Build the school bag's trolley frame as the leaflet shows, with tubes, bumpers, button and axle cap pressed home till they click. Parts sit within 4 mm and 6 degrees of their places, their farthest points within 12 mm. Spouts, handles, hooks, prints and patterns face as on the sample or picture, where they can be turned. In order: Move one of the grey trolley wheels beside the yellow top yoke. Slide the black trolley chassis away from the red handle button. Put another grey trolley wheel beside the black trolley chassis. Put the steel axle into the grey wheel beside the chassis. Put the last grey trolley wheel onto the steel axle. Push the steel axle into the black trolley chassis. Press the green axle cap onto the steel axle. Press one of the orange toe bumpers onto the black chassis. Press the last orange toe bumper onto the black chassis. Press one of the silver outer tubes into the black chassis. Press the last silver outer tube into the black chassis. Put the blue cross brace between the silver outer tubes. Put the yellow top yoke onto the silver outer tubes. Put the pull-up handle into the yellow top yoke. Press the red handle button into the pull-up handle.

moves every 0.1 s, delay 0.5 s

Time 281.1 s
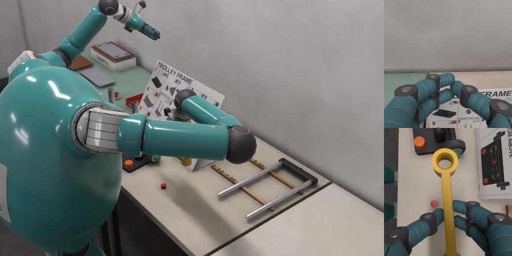C531 R484723592479594528578499562006t500489645i512512646m488512646e530666508 L465665701564564541554500416000t500511643i512501644m488501644e375681678

R480475540500499500500 Lt500499500i500500499m500500499
R477474538 Lt500492497i500505497m500505497
R473474535501499500500 Lt500488494i500509495m500509495
R469474532500498500500 Lt500490495
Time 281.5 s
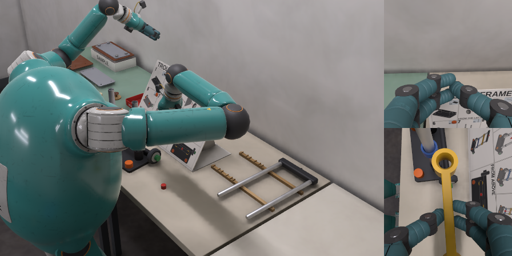C531 R477711611478594527577500564006t500489645i512512646m488512646e528662530 L465665701564564541554500416000t500511643i512501644m488501644e375681678

R468473530 Lt500497499i500502500m500502500
R467474529e471479533 Lt500504502i500497502m500497502
R467474529501499500500e468478531 Lt500505502
R467474529e465480530
